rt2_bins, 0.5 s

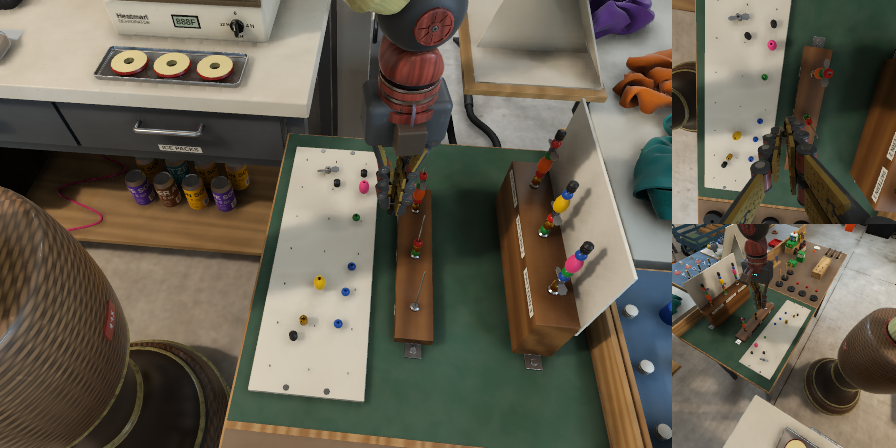R 652 24 151, 0 0 -100, 100 -8 0, 6. Camera 514 -365 665, 9 57 -82, 99 -16 -1

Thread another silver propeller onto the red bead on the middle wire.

0 159 115 132 128 128 162 255
